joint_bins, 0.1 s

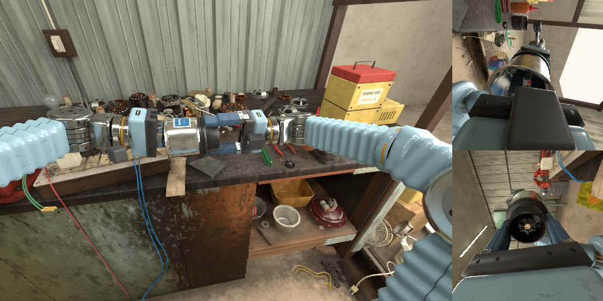R joints 7 6 11 104 72 80 154, 444 -50 191, 0 100 1, 14 1 -99, 70. L joints 9 7 26 99 59 65 -12, 448 -8 193, 4 -98 -19, -12 -20 97, 21. Torso joints 255. Camera 60 -16 416, 81 -15 -57, -18 -98 0

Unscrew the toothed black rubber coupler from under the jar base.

128 128 128 128 128 128 128 163 130 126 128 131 131 126 110 48 128
